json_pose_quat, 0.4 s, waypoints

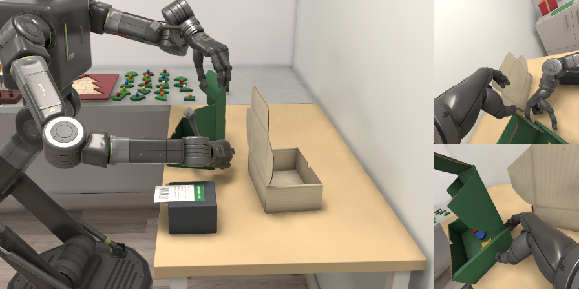R 497 -145 848, -41 71 -57, 86 50 0, 64, tips 15 7 124, 23 87 126, 7 87 125, -10 41 66, -21 39 60. L 513 -163 1066, 21 -17 -96, -76 59 -27, 52, tips 15 -13 124, 23 -80 126, 6 -80 125, -10 -40 66, -21 -39 59. Base. Camera 669 -1444 1455, -10 91 -40, 99 12 1
{"right": {"position": [0.497, -0.145, 0.848], "rotation": [0.401, -0.440, -0.769, -0.232], "gripper": 0.064, "thumb": [0.015, 0.007, 0.124], "index": [0.023, 0.087, 0.126], "middle": [0.007, 0.087, 0.125], "ring": [-0.010, 0.041, 0.066], "little": [-0.021, 0.039, 0.060]}, "left": {"position": [0.513, -0.163, 1.066], "rotation": [0.058, -0.433, 0.891, -0.125], "gripper": 0.052, "thumb": [0.015, -0.013, 0.124], "index": [0.023, -0.080, 0.126], "middle": [0.006, -0.080, 0.125], "ring": [-0.010, -0.040, 0.066], "little": [-0.021, -0.039, 0.059]}, "base": [0.000, 0.000, 0.000]}

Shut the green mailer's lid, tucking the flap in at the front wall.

{"right": {"position": [0.497, -0.146, 0.849], "gripper": 0.065, "index": [0.023, 0.087, 0.125], "little": [-0.021, 0.039, 0.059]}, "left": {"position": [0.528, -0.126, 1.071], "rotation": [0.058, -0.576, 0.808, -0.107], "index": [0.024, -0.082, 0.125], "little": [-0.021, -0.039, 0.060]}}
